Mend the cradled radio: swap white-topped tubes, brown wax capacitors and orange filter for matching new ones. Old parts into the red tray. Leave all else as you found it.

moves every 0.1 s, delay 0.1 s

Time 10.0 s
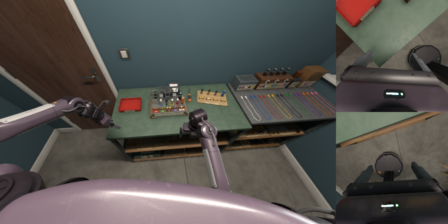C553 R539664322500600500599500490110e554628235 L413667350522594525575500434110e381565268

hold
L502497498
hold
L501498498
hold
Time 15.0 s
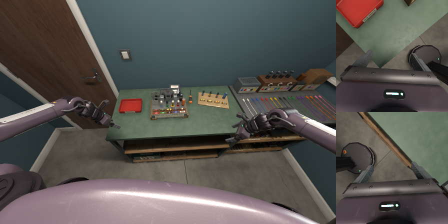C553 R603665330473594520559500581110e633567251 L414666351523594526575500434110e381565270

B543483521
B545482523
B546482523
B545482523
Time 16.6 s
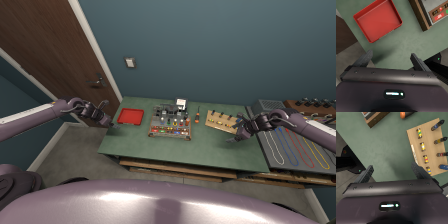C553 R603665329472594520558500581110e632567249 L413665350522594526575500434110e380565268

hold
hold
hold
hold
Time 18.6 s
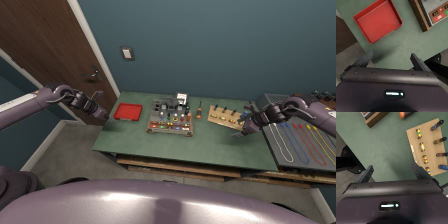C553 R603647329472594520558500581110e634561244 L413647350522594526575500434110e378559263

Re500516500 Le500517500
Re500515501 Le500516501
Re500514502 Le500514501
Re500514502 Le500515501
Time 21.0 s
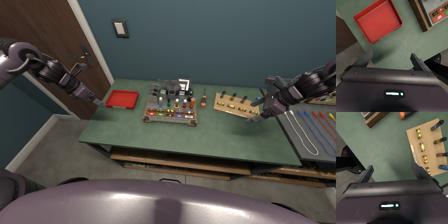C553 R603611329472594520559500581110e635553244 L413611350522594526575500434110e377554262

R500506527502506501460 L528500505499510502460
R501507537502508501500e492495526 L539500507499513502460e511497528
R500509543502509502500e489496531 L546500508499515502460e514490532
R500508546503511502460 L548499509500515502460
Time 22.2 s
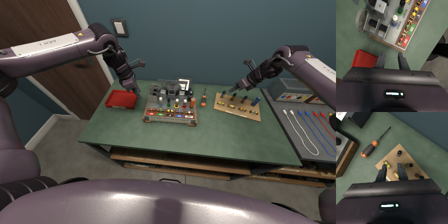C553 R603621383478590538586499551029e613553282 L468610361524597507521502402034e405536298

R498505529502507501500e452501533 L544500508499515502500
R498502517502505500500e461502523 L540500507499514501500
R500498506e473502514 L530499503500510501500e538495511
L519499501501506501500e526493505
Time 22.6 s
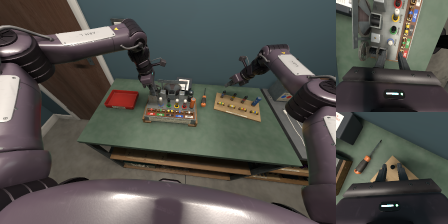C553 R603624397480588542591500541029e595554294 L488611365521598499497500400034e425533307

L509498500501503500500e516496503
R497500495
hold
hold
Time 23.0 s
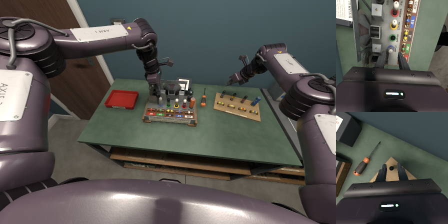C553 R603624398481588543591500541029e592554296 L493610366520598499491500400034e431530309

hold
hold
L499500498
L498500499
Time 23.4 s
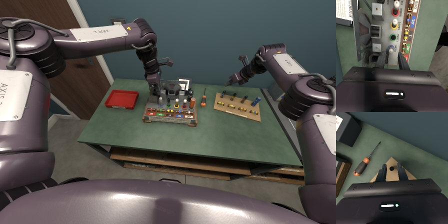C553 R603624398481588543591500541029e593554296 L493611366521598499491500400034e431530309

hold
L498500499
hold
hold
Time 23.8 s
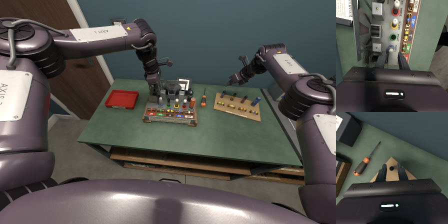C553 R603624398481588543591500541029e593554296 L493611366521598499491500400034e431530309

L499506498
L499515499500501500500
L499524499
L500529500
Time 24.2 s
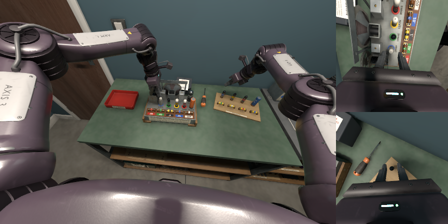C553 R603624398481588543591500541029e593554296 L493616366520598498491500400034e431532310

L500530499
L499527498
L499522498
L499516499500500499500
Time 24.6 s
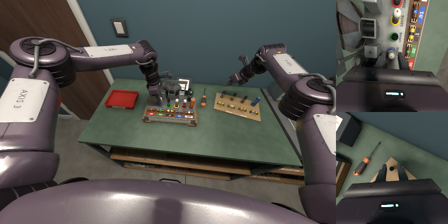C553 R603624398481588543591500541029e593554296 L493629366520598498490500400034e431539311

L499509499
L499502499500500500500
hold
L499499498500500500466
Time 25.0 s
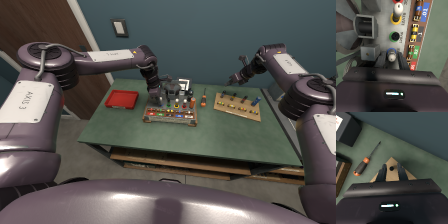C553 R603624398481588543591500541029e593554296 L493632366521598498490500400034e432542312

hold
hold
hold
hold
hold
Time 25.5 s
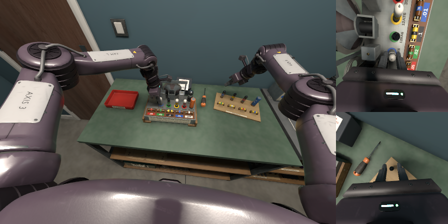C553 R603624398481588543591500541029e593554295 L493632366521598498491500400023e432542312

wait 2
L499494497
L499488497
L499481497
L499479497
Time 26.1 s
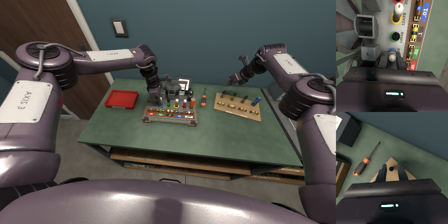C553 R603624398481588543591500541029e593554295 L493631366521598498491500400023e431541311

L500483499e508491500
L499486499
L499485499
L499484499
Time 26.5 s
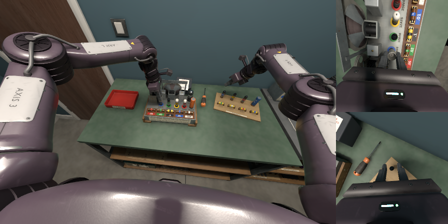C553 R603624398481588543591500541029e593554296 L493623366521598498490500400023e431536311

L499479498
L498475498
L495474496
L491478493
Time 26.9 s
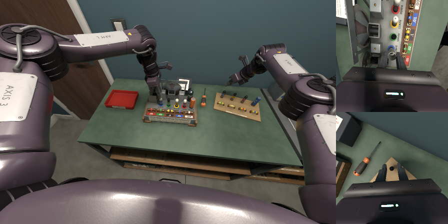C553 R603624398481588543591500541029e593554296 L493614366521598498490500400023e431532309

L481492488
L470507483
L463517479e466506488
L460521476
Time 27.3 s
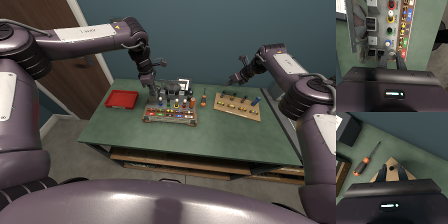C553 R603624398480588543591500541029e592554296 L485610362521598498491500400023e421530306

L459522475
L459522475
L460523475
L463526477
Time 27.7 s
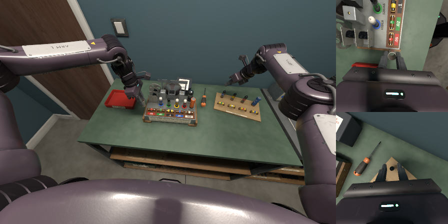C553 R603624398481588543591500541029e593554296 L467620351521598498491500400023e404534297

L471534482
L481541488e492514496
L491541494e501512504
L497535498
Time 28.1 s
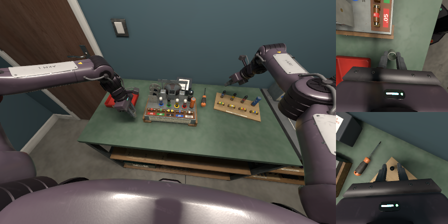C553 R603624398481588543591500541029e593554296 L454635344521598498490500400023e395541291

L500525499
L501514499
L500505499
hold
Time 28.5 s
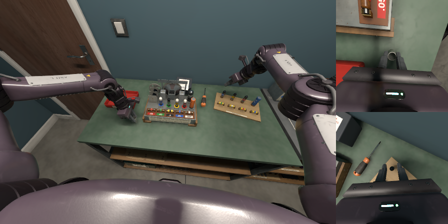C553 R603624398481588543591500541029e593554296 L453647343521598498490500400023e396546292

hold
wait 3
L501499500
hold
L501499499
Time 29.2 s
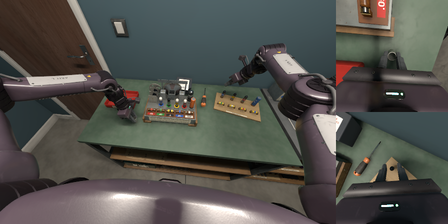C553 R603624398481588543591500541029e593554296 L454647344521598498490500400023e396546293

hold
hold
L500499499500500500513
hold
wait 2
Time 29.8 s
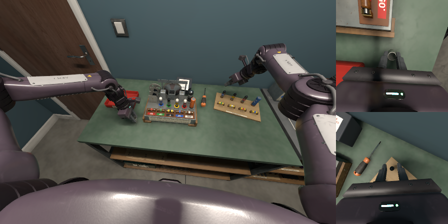C553 R603624398481588543591500541029e593554296 L454647344521598498490500400025e396546293

L500498498
L500492498
L501484499500500500494
L504474501
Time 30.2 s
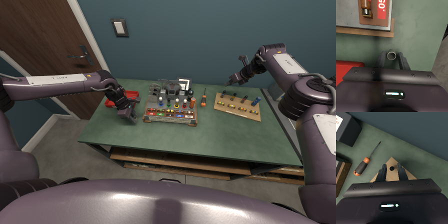C553 R603624398481588543591500541029e593554296 L454646343521598498490500400036e396545292

L509467504500500499500
L521467511500500498500
L532472517499500497500e524487519
L538475521499501496500
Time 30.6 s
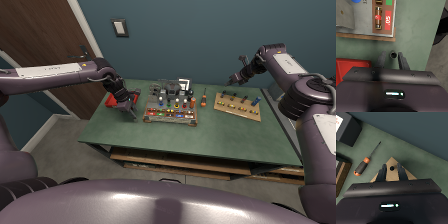C553 R603624398481588543591500541029e593554296 L459633346523597498491500400029e398541293

L539475522500500496500
L538475520500500496500
L537475519500500496500
L537475520500500497500
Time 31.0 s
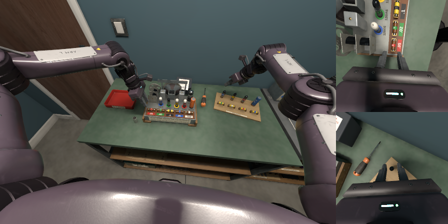C553 R603624398481588543591500541029e593554296 L476622356528596497490499400030e409537301

L535477519500500497500
L528486515500500497500
L520496510500500497500
L510505505
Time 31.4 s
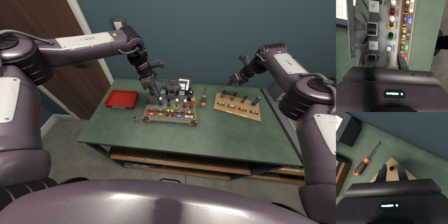C553 R603624398481588543591500541029e592554296 L491613365533594496490499401030e422534307

L503511501
L500509499
hold
hold
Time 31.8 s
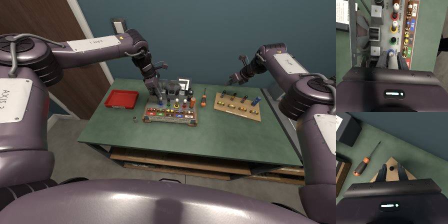C553 R603624398481588543591500541029e593554296 L494616366534594496490499401030e425537309

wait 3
L498500498
hold
L498500498
hold
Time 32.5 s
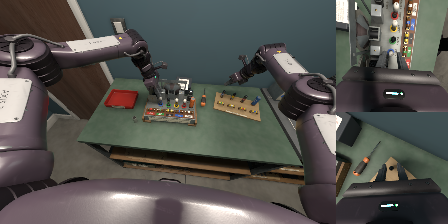C553 R603624398481588543591500541029e593554296 L494617366534594496490500401030e424537309

hold
R498505494 L500503498e506499502
R497512493 L500507499501499500500
R497519493500501499500 L500512499
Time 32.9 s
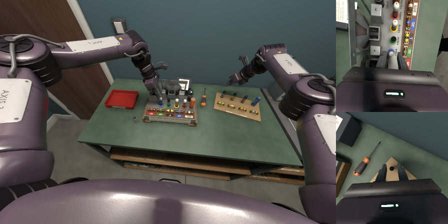C553 R603625398480588543591500541029e594554295 L493618366534594496490499401030e425536309

R497524493 L499517499
R498527494 L499519499
R498524496 L499517499
R498518496 L499514499
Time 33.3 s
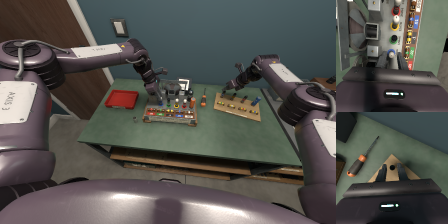C553 R603636397482588543592500540029e595560294 L493625366534594497491500400030e424540309

R498513495e491509503 L499509499
R498506495 L499504498
hold
L500499498
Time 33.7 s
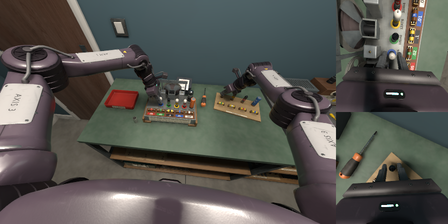C553 R602642396482588543591500540029e592563295 L493629366534594497491500400030e425542310

R498498495500500500470 L500499498500500500470
hold
L499499499
R499499496
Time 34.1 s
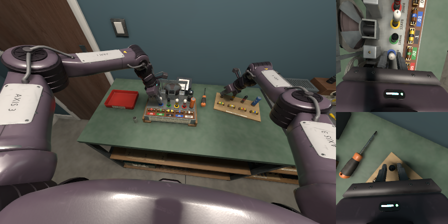C553 R602642396481588543591500540029e592563295 L494629366534594497491500400019e425542310

hold
hold
hold
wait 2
R498491495 L499494498
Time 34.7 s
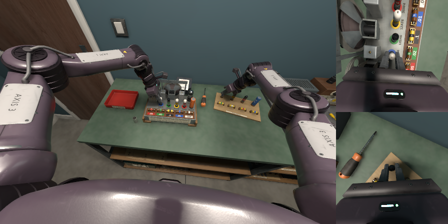C553 R603642397481588543591500540017e591563295 L494629366534594497491500400017e425542310

R497481495 L499487498
R496467494 L499478498
R493456492 L499471497
R485455491500498500500 L499464498
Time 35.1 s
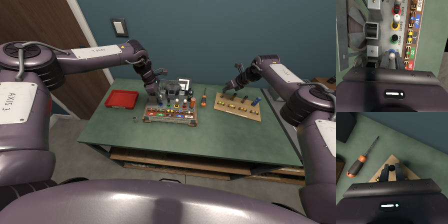C553 R602632396482588543592499540017e597559293 L493623366534594497491500400017e424540309

R475458490500496500500 L499457500500500501500
R464466489499495500500 L494456502501500502500e509474496
R457474487499495501500 L487462504502499504500e508475495
R452482486500494500500e502493498 L476478508503498509500
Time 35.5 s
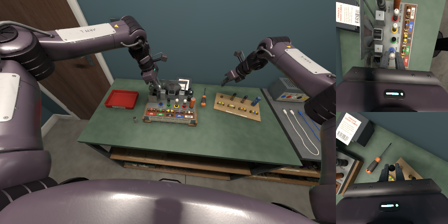C553 R589615393479589542589499546017e604551289 L492605367532595498491501400017e424531307

R450487486500493500500e498494501 L466495511504498512500
R449490486500493500500 L460510515506498514500
R449490486500493500500 L456519517507497516500
R450491486500493501500 L454523517506497517500
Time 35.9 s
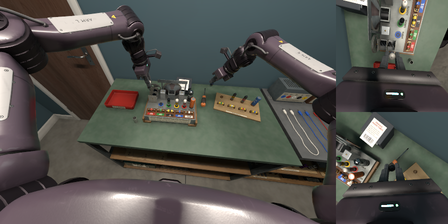C553 R568610387475588540584499554017e606548288 L477605373513599506494507400017e426525306

R450490486500493501500 L454522517506497517500
R450490485499492500500 L456522516507497517500
R450490485500493500500 L455521516508497517500
R450490486500493500500e481494511 L455521516507497516500
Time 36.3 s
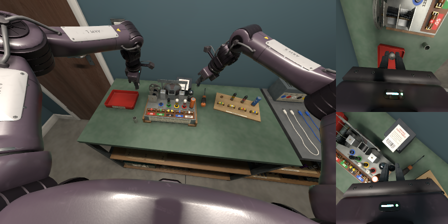C553 R545605381471589536577500563017e602548290 L456615381487598516495515401017e429527307

R450490486500493500500e478492512 L456521516507497516500
R450489486500493500500 L456521517507497517500
R451491485500493500500 L456520517507497517500e511525508
R451491485500493500500 L457519516507497516500e508533509
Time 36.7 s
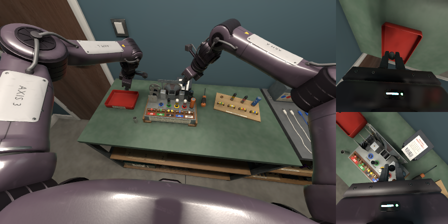C553 R523601375467589533570499571017e594545295 L436625390462589524495524403017e432533310

R451491486500493501500 L457519515507497516500e508539509
R451497486500493501500 L458519514507498516500e509541508
R454507486500493500500 L462517513506498515500e511541505
R464522489500495500500e481503505 L472512509505498511500e512535503
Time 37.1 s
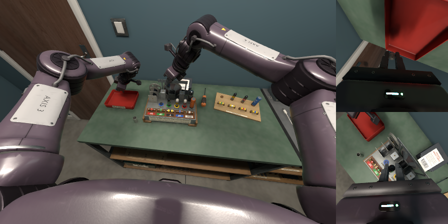C553 R501599369464589529562500578017e583543299 L417633397441575530492532406017e434547313

R475535492500497500500e482517506 L482508505503498507500e509526501
R488542494500498500500e488526504 L492503501502499504500e507516500
R497542497
R501532498
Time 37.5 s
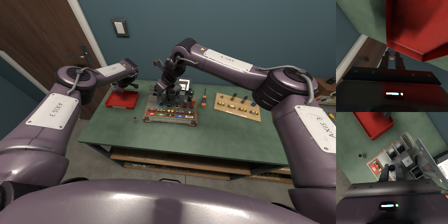C553 R492616367463589527558500581017e576550301 L410637400433567532491535407017e437558313

R501521498
R501510498
hold
hold
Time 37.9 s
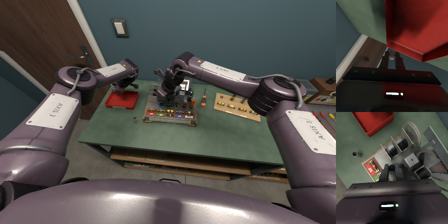C553 R491625366463589527558500581017e575556301 L410637400433567532491535407017e436558313

hold
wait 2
R502498499 L501498497
L502498497
hold
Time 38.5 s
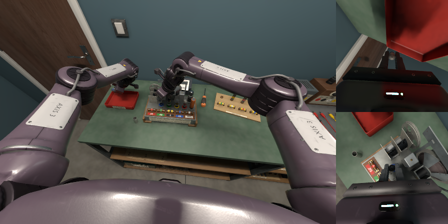C553 R492624367463589527559500581017e576556301 L410637400433567532491535407017e436558313

hold
hold
R503499500 L501504497
R505499500500499501500 L501511497500501500500
R504499500 L501518498
